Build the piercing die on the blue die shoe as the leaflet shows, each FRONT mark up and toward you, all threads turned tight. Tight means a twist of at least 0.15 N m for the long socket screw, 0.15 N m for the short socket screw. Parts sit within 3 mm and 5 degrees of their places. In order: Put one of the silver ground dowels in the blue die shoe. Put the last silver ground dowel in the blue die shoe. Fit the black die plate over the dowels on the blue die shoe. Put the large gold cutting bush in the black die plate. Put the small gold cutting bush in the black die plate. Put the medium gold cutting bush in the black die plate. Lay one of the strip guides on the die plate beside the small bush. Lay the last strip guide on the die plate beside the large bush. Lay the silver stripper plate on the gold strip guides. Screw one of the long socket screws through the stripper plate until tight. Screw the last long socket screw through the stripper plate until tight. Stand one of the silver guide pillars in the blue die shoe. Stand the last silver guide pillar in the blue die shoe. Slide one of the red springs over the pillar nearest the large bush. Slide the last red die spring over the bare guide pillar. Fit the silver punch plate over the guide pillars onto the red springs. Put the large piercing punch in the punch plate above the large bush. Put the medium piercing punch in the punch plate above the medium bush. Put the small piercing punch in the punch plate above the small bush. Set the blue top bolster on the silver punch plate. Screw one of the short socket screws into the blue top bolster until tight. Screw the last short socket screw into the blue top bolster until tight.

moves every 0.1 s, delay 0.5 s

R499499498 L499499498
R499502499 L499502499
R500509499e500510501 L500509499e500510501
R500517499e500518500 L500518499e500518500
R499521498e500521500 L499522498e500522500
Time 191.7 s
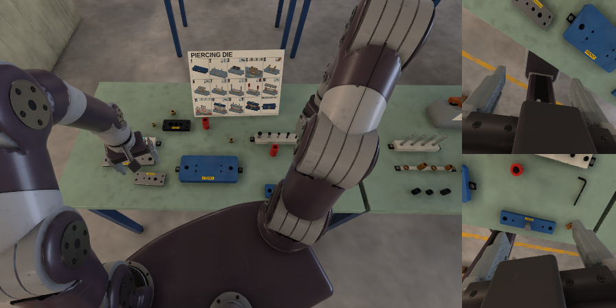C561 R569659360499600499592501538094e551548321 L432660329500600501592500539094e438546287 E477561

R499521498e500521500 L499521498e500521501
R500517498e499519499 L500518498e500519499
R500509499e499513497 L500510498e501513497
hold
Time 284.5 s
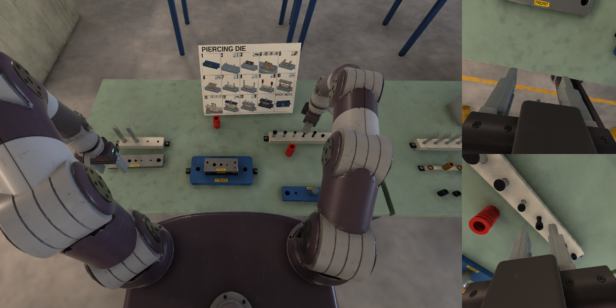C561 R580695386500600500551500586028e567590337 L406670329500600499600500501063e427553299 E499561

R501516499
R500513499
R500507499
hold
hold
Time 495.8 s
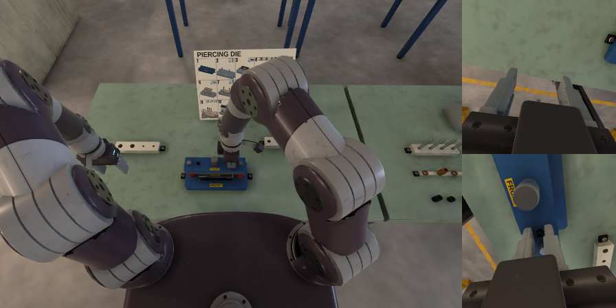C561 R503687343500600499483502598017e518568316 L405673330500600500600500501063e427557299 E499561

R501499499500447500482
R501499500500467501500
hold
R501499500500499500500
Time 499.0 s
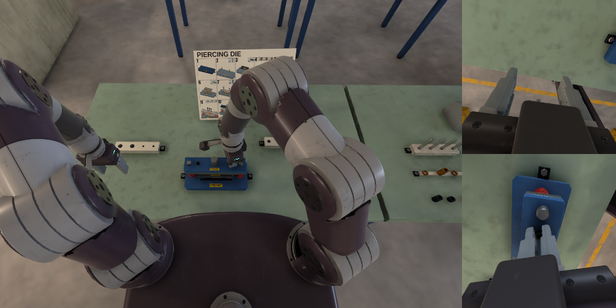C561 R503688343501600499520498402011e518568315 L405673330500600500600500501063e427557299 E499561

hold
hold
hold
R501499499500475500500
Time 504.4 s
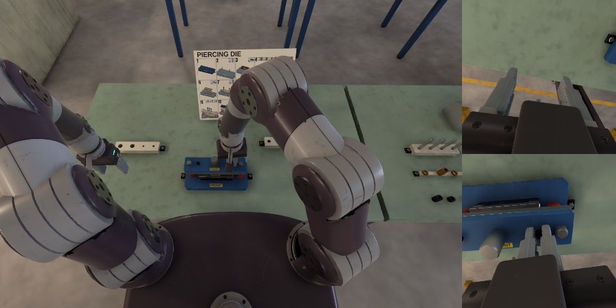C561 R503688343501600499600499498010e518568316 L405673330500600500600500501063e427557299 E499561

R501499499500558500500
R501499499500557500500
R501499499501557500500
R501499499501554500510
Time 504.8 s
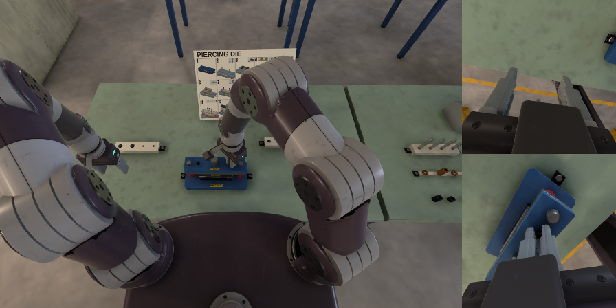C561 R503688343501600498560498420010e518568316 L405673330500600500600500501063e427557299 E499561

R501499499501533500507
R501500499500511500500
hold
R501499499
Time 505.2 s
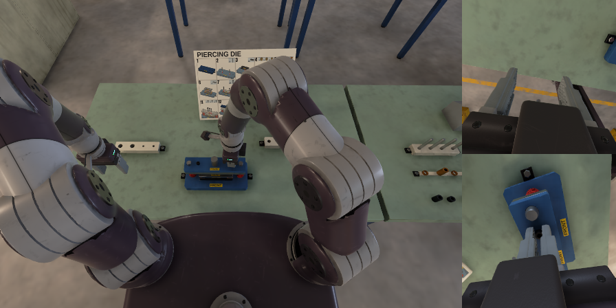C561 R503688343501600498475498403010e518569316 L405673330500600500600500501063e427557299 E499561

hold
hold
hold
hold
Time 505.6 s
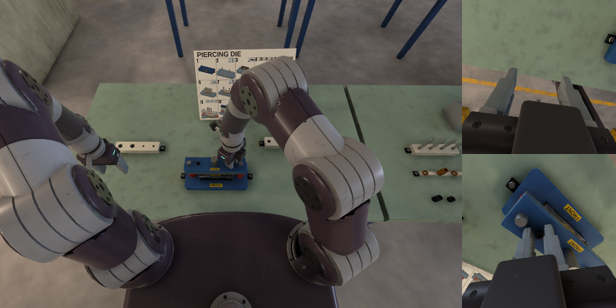C561 R503688343500600498439499421017e518569316 L405673330500600500600500501063e427557299 E499561

R501499499500475500500
R501499499500450500500
R501499499500443500500
R501499499500442501500
R501500499500442501500
R501500499500441500500
R501499499500442500500
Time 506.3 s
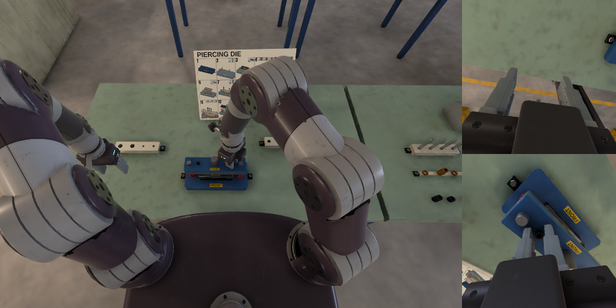C561 R503688343501600498453499412017e518568316 L405673330500600500600500501063e427557299 E499561

R501499499499442500500
R501499499499443500500
R501499499500443501500
R501499499500442501500
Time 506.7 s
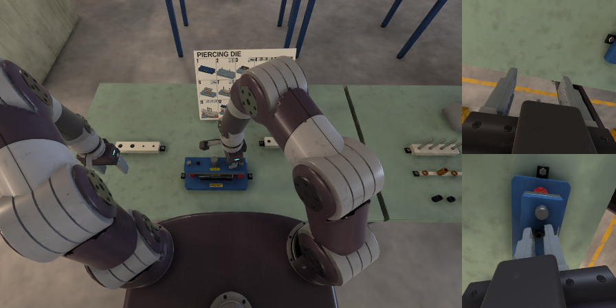C561 R503688343501600499539499408017e518568316 L405673330500600500600500501063e427557299 E499561

R501499499500442500500
R501499499500443500500
R501500499499442500500
R501500499499441500500
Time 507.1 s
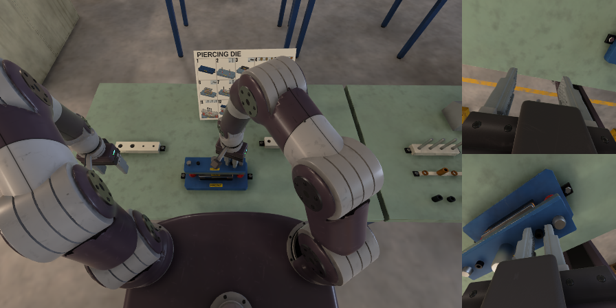C561 R503688343501600499596499473017e518568316 L405673330500600500600500501063e427557299 E499561

R501499499500442500500
R501499499500443501500
R501499499500442501500
R501499499500443500500
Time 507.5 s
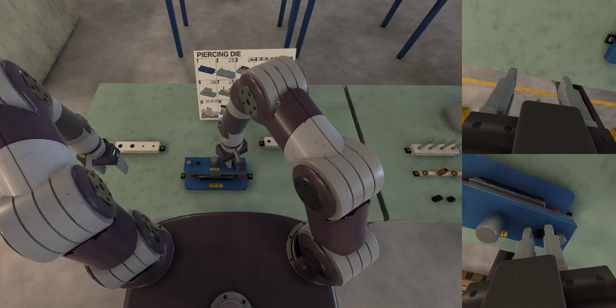C561 R503688343501600499582500558017e518568316 L405673330500600500600500501063e427557299 E499561

R501499499500442500500
R501500499500442500500
R502500499500442501500
R501499499500442501500
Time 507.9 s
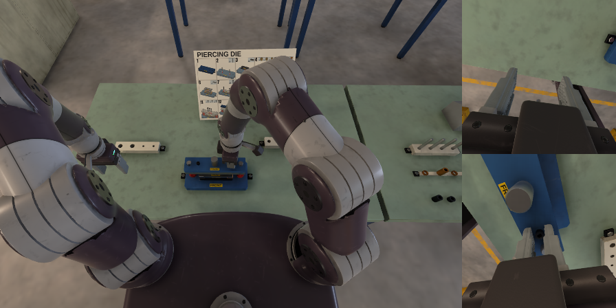C561 R503688343501600498504501600017e518568316 L405673330500600500600500501063e427557299 E499561

R501499499500446500482
R501499499500467500500
hold
hold
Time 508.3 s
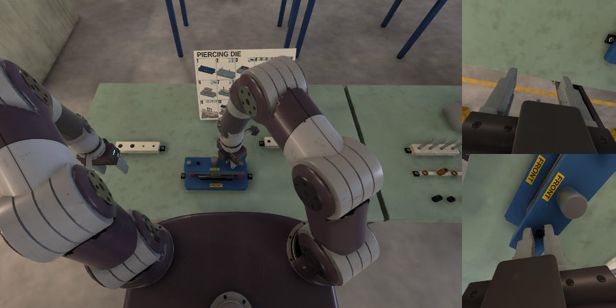C561 R503688343501600499425502566017e518569316 L405673330500600500600500501063e427557299 E499561

R501499499500500500500
hold
hold
R501499499500525500500
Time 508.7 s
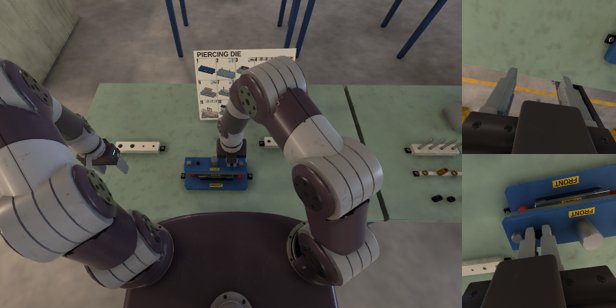C561 R503688343501600499400501499011e518568316 L405673330500600500600500501063e427557299 E499561

R501499499500550500500
R501499499501557500500
R501499499501557500500
R501499499500557500500
R501499499500558500500
R501499499500558499500
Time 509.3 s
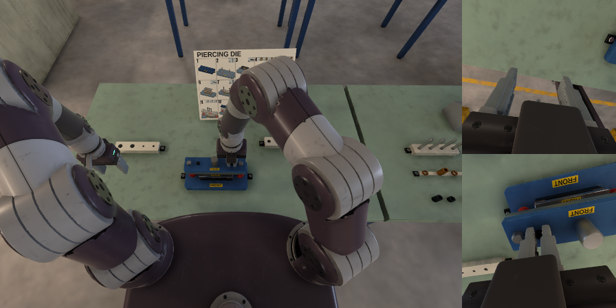C561 R503688343501600499401501514010e518568316 L405673330500600500600500501063e427557299 E499561

R501499499500557499500
R501499499500558500500
R501499499500559500500
R501499499501558500500
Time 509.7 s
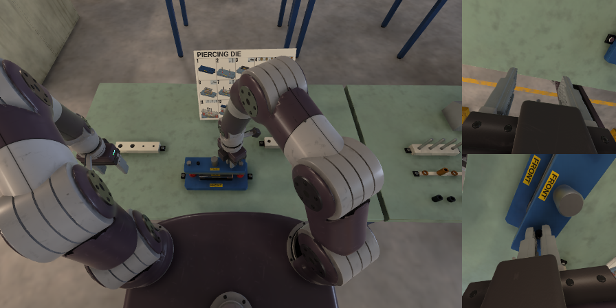C561 R503688343500600499448501586010e518568316 L405673330500600500600500501063e427557299 E499561

R501499498501558500500
R501499498500558500500
R501499498500557500500
R501499498500558500500
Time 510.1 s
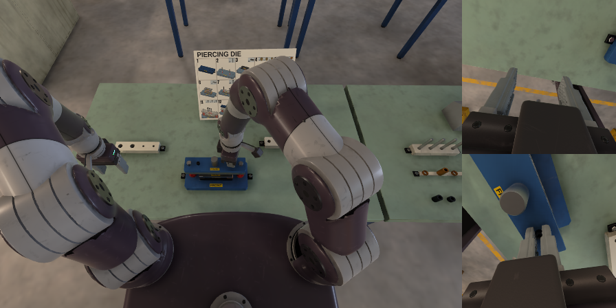C561 R503688343501600499535501594010e518569316 L405673330500600500600500501063e427557299 E499561

R501499498500558500500
R501499498500558500500
R501499498500557500500
R501499498500557500500
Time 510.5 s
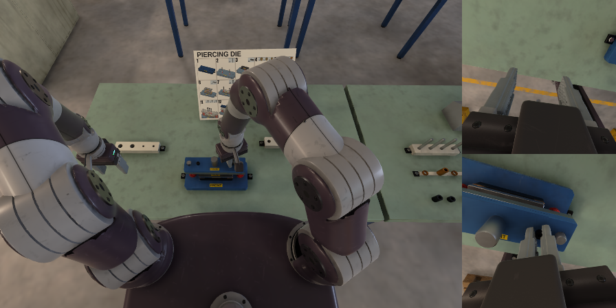C561 R503688343501600499595500531010e518569316 L405673330500600500600500501063e427557299 E499561

R501499498500558499500
R501499499500558499500
R501499499501558500500
R501499499501558500500
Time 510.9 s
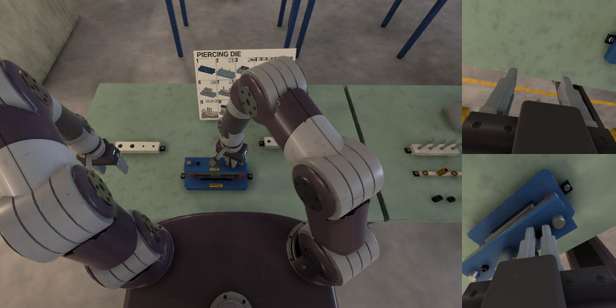C561 R503688343501600499583499445010e518569316 L405673330500600500600500501063e427557299 E499561

R501499499500555500510
R501499499500534500507
hold
hold
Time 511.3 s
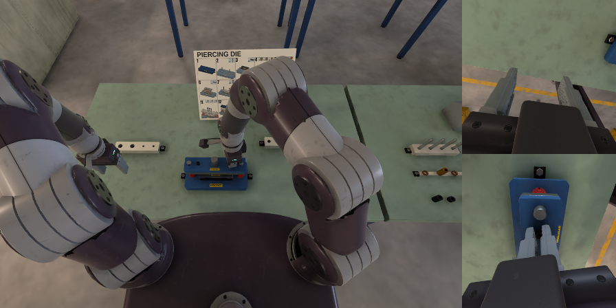C561 R503688343501600498509498400010e518569316 L405673330500600500600500501063e427557299 E499561

hold
hold
R501500499500475500500
R501500499500450500500
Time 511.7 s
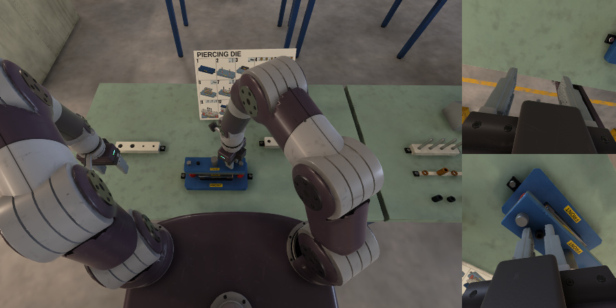C561 R503688343500600498440499420017e518569316 L405673330500600500600500501063e427557299 E499561

R501499499500443500500
R501499499500443501500
R501499499500442501500
R501499499500441500500
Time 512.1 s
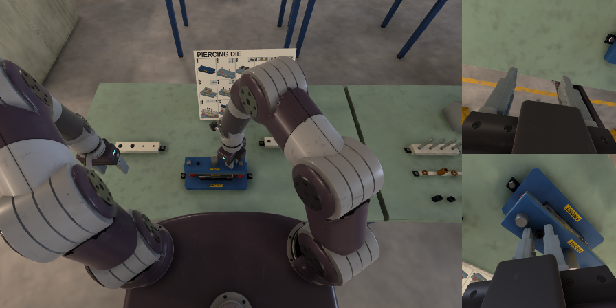C561 R503688343501600498444499417017e518569316 L405673330500600500600500501063e427557299 E499561

R501499499499442500500
R501499499499442500500
R501499499500442501500
R501499499500443501500
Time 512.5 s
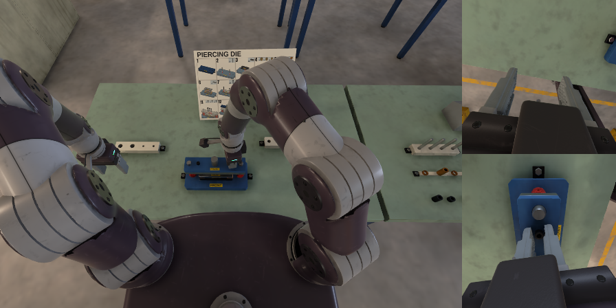C561 R503688343501600499528499404017e518569316 L405673330500600500600500501063e427557299 E499561

R501500499500442500500
R501500499500442500500
R501499499499443500500
R501499499499443500500
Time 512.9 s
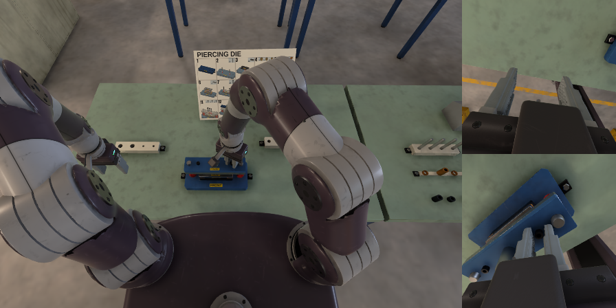C561 R503688343501600499596499473017e518569316 L405673330500600500600500501063e427557299 E499561

R501499499500442500500
R501499499500442501500
R501499499500442501500
R501500499500442500500
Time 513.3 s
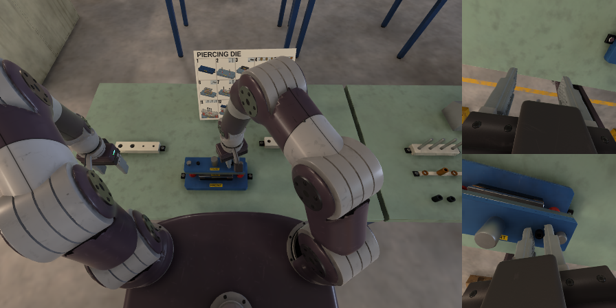C561 R503688343501600499587500549017e518569316 L405673330500600500600500501063e427557299 E499561

R501500499500442500500
R501499499500442500500
R501499499500442501500
R501499499500443501500
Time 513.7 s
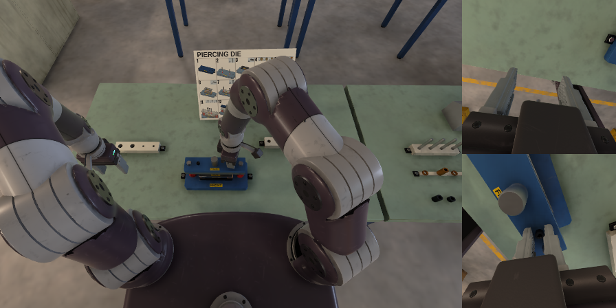C561 R503688343500600499516501599017e518569316 L405673330500600500600500501063e427557299 E499561

R501499499500443500500
R501499499500446500482
R501499499500467500500
hold
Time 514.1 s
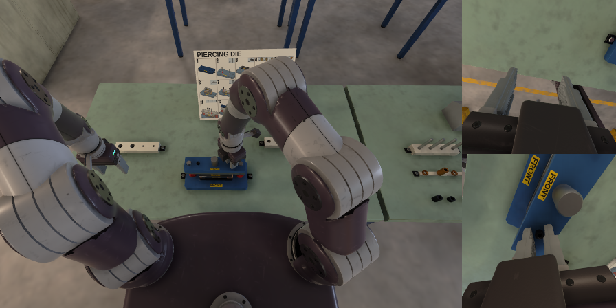C561 R503688343501600499432502573017e518569316 L405673330500600500600500501063e427557299 E499561

hold
hold
R501499499500500501500
hold
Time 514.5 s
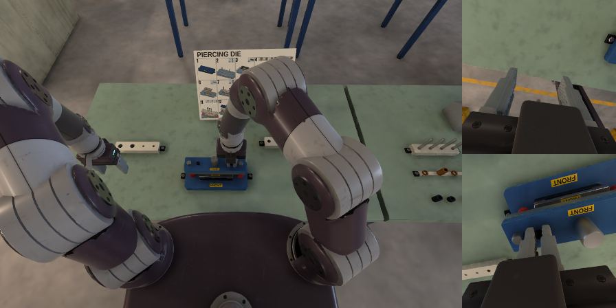C561 R503688343501600499400501502011e518569316 L405673330500600500600500501063e427557299 E499561

hold
R501499499500525500500
R501499499500550500500
R501500499500557499500
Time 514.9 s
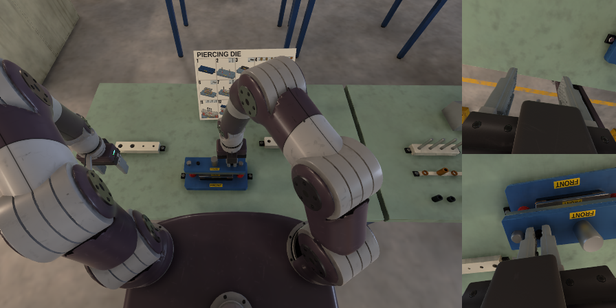C561 R503688343501600499400501498011e517569316 L405673330500600500600500501063e427557299 E499561

R501500499500557499500
R501500499501557499500
R501499499501558500500
R501499499500557500500
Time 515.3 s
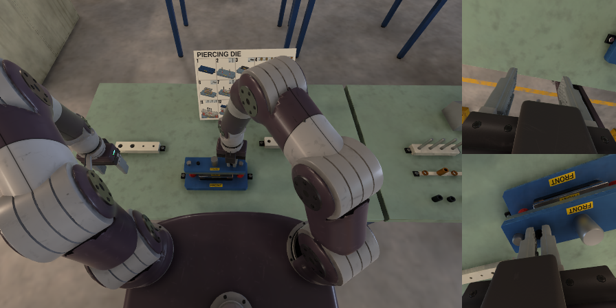C561 R503688343500600499403501524010e518569316 L405673330500600500600500501063e427557299 E499561

R502499499500557500500
R502499499500558500500
R502499499500558500500
R502499499500557500500
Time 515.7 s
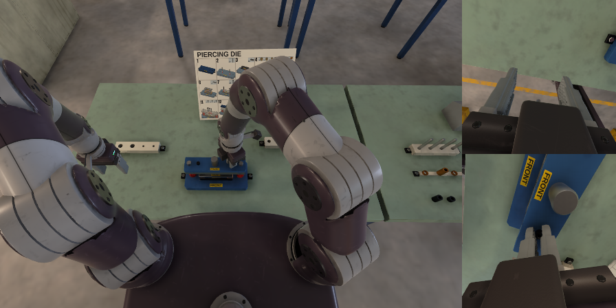C561 R503688343501600499457501590011e518569316 L405673330500600500600500501063e427557299 E499561

R501499498500558499500
R501499498500557499500
R501499498500557500500
R501499498500557500500
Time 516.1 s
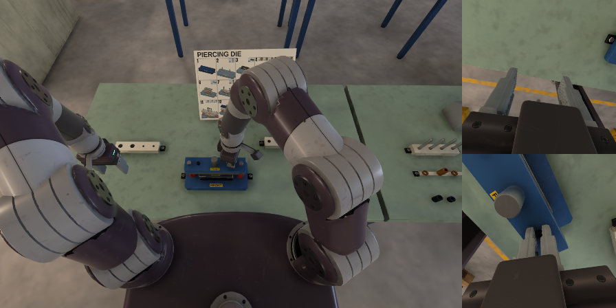C561 R503688343500600499543501590010e518569316 L406673330500600500600500501063e427557299 E499561

R501499498501557500500
R501500498501557500500
R501500498500558500500
R501499498500557500500
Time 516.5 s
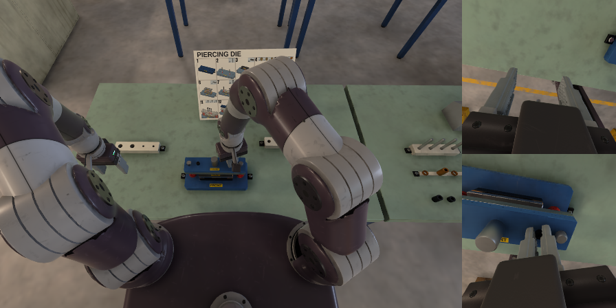C561 R503688343501600499597499523011e517569316 L405673330500600500600500501063e427557299 E499561

R501499498500556500500
R501499498500558500500
R501499499500554500500
R501499499500533500500
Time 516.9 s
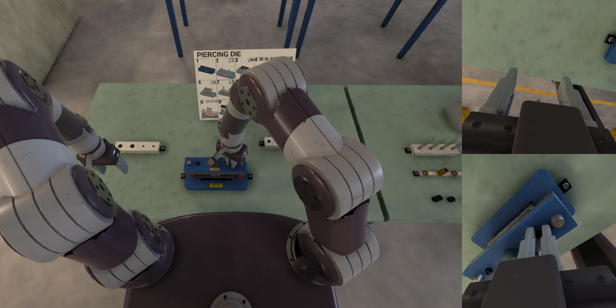C561 R503688343501600499579499438011e518569316 L405673330500600500600500501063e427557299 E499561

hold
R501499499500502500500
hold
hold
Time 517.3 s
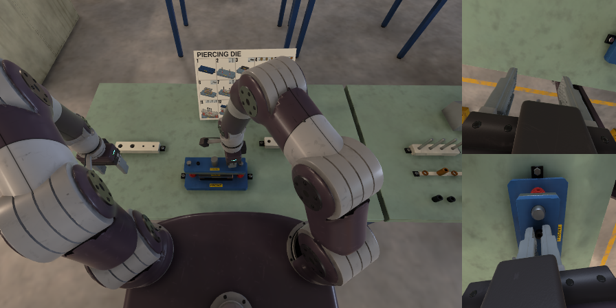C561 R503688343501600499504499400012e518569316 L405673330500600500600500501063e427557299 E499561

R501499499501500500510
R501499499501500500505
R501499499500500500500
hold
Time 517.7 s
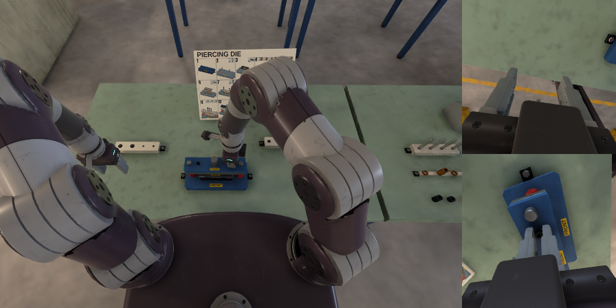C561 R503688343501600498484498401012e518569316 L405673330500600500600500501063e427557299 E499561

R501500499
hold
hold
hold
